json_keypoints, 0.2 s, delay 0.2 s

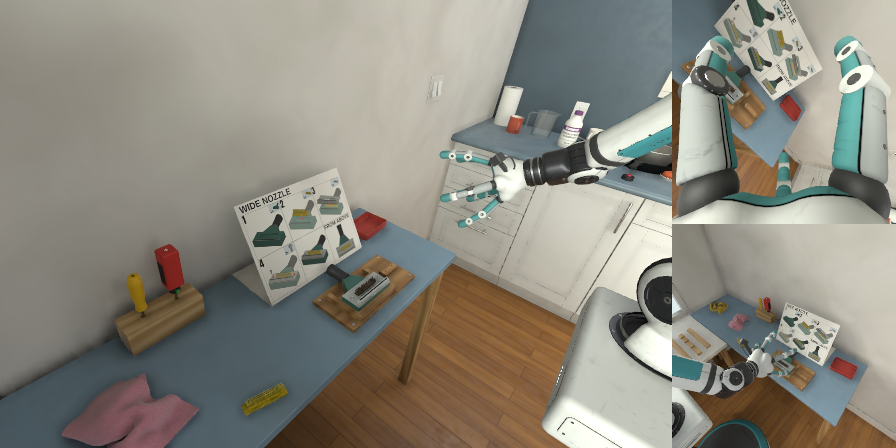R 492 -157 398, 86 13 -50, 12 -99 -6, 158, tips 0 -90 147, 85 -28 147, 53 73 147, -53 73 147, -85 -28 147. Base. Camera 234 640 753, 52 -67 -53, -76 -65 8
{"arm": {"points": [389.2, -171.9, 457.6, 482.0, -68.2, 403.1, 502.5, -244.8, 392.9], "thumb": [0.0, -89.8, 146.7], "index": [85.5, -27.9, 146.7], "middle": [52.8, 72.8, 146.7], "ring": [-52.8, 72.8, 146.7], "little": [-85.5, -27.9, 146.7]}, "base": [0.0, 0.0, 0.000]}

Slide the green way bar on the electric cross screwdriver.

{"arm": {"points": [390.2, -170.5, 457.5, 483.0, -66.9, 402.9, 503.4, -243.5, 392.7]}, "base": [87.6, 69.7, -0.002]}
